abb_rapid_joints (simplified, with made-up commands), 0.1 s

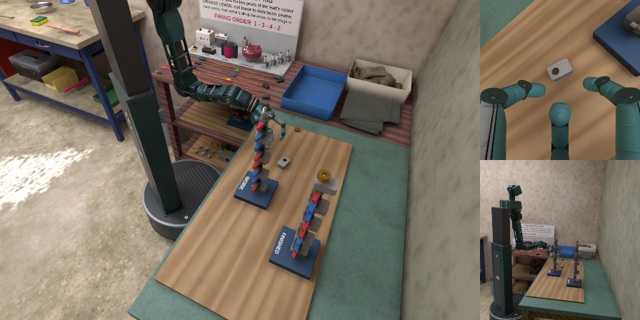R joints 70 3 105 25 -39 132, 267 -465 97, 12 -59 -80, -73 49 -48, 49, tips 0 -32 147, 39 23 153, 19 -11 99. Torso joints 703. Base. Camera -300 -1049 842, 39 56 -73, 83 -56 2
MoveAbsJ [70.0,3.0,105.2,25.0,-39.3,132.2], v10, fine, tool0;
g_MoveTo 49.0;
Set_thumb [0.0,-31.5,146.6];
Set_index [39.4,22.7,152.8];
Set_middle [18.5,-10.7,98.8];
Set_torso [703.0];
Set_base [0.0,0.0,0.0];

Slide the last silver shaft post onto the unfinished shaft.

MoveAbsJ [70.8,4.7,96.9,38.9,-35.0,118.6], v600, fine, tool0;
g_MoveTo 49.1;
Set_thumb [0.0,-31.5,145.8];
Set_index [39.4,23.3,152.8];
Set_middle [18.6,-10.3,98.8];
